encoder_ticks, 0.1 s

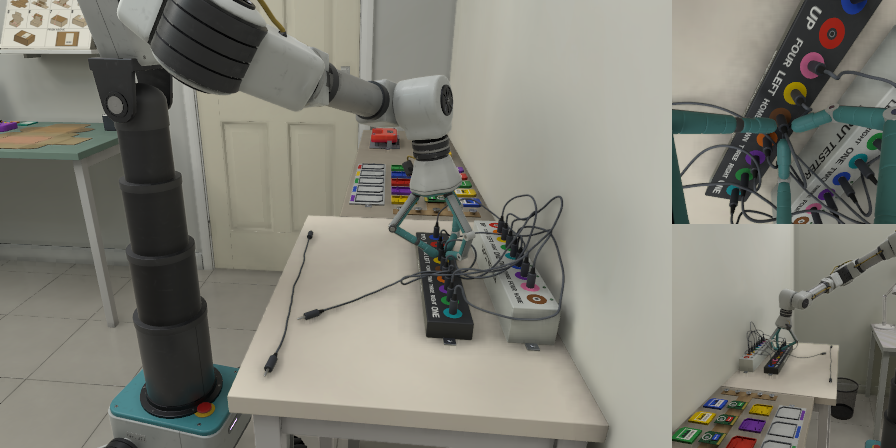R joints 61 23 -94 87 52 -69 64, 608 -32 37, 19 3 -98, 97 15 19, 18, tips 0 -16 167, 14 8 168, -13 8 167. Torso joints 514. Base. Camera 611 -817 426, -24 90 -38, 97 25 0
2741,2310,980,3042,2644,1260,2774,18,0,-16,167,14,8,168,-13,8,167,514,0,0,2048

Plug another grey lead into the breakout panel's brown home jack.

2741,2310,979,3042,2644,1259,2774,15,0,-13,167,12,7,168,-11,7,167,514,0,0,2048
